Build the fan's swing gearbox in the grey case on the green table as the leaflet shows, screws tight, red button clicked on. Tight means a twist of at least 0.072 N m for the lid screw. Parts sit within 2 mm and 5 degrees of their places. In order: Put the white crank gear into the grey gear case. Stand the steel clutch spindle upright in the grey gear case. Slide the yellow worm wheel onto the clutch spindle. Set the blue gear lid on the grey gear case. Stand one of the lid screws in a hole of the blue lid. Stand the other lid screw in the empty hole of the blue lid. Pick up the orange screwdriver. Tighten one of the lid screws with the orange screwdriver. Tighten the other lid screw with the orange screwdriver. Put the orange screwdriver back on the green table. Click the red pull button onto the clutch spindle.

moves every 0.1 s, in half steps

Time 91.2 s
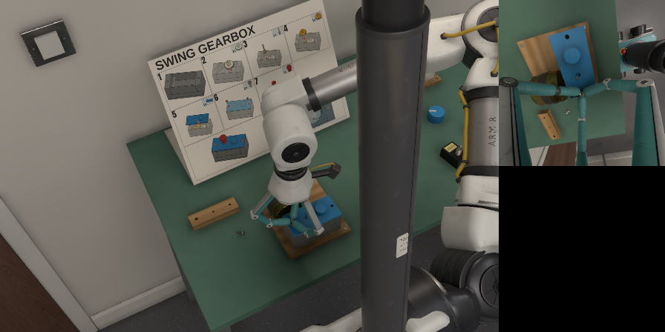C552 R504752402500600501468501405006t500490666i509505666m492504666e585654427

R496496489
hold
Rm500500501
R500498500
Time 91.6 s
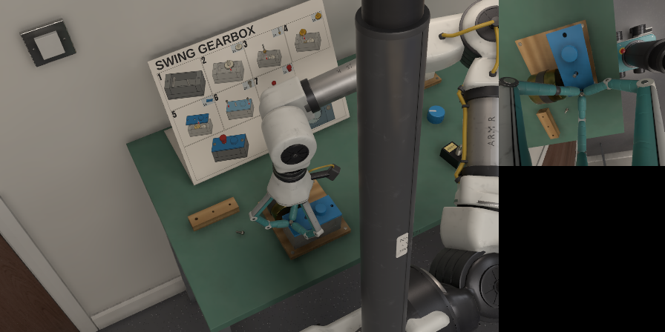C552 R503752401500600501468501405008t500489667i509505667m491505667e584654427

R501500502
R501502504
R501504502
R500504500
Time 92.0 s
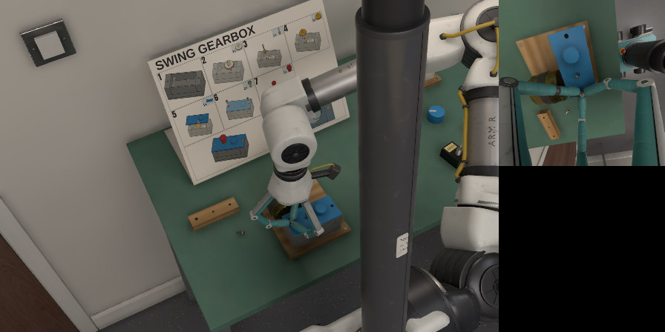C552 R504752402500600501468500405008t500489667i509505667m491505667e585655427

hold
hold
Ri500501500
hold
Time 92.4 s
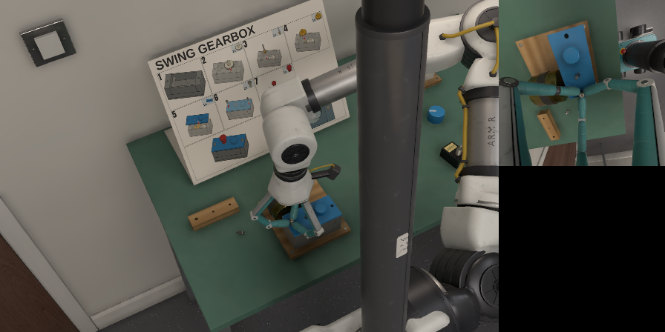C552 R504753402500600501468500405008t500490667i509505667m491505667e585655427

Rt500499500i501501500m498501500
hold
hold
Rt500499501i501500501
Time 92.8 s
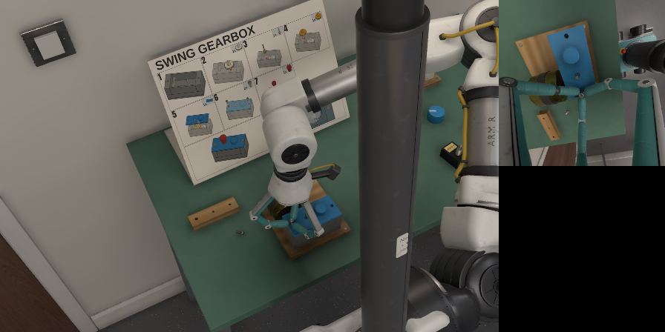C552 R504753402500600501468500405010t500489667i510506667m490506667e585655427

hold
hold
hold
R499494498t500502500i498499500m502499500
